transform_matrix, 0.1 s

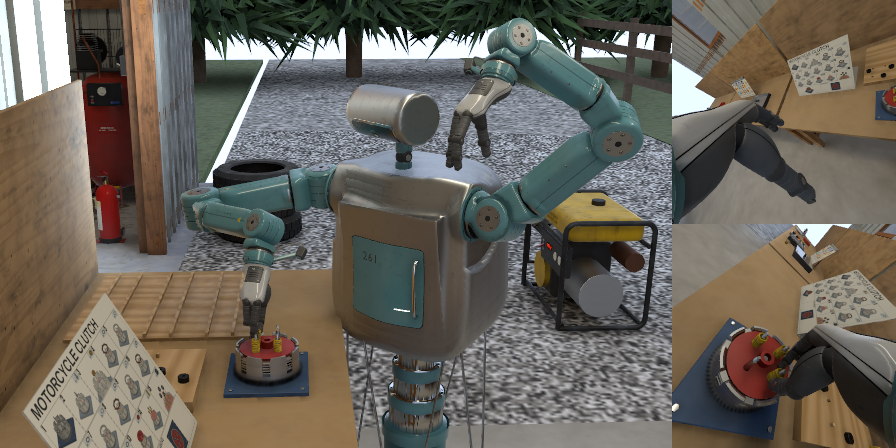R 459 -105 93, 0 -2 -100, 89 45 0, 8, tips 15 30 125, 16 62 126, 6 45 62. L 325 306 496, 0 0 -100, -100 0 0, 96, tips 15 12 123, 21 -106 124, 4 -106 125. Base. Camera 1563 1000 776, -75 -60 -28, -63 78 0
right matrix: -0.446 0.895 0.003 0.459 0.895 0.446 -0.016 -0.105 -0.015 -0.004 -1.000 0.093; gripper: 0.008; thumb: 0.015 0.030 0.125; index: 0.016 0.062 0.126; middle: 0.006 0.045 0.062
left matrix: 0.001 -1.000 -0.003 0.325 -1.000 -0.001 0.000 0.306 0.000 0.003 -1.000 0.496; gripper: 0.096; thumb: 0.015 0.012 0.123; index: 0.021 -0.106 0.124; middle: 0.004 -0.106 0.125
base: 0.000 0.000 0.000

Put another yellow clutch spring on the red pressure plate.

right gripper: 0.009; thumb: 0.015 0.030 0.124; index: 0.015 0.063 0.126; middle: 0.006 0.044 0.067
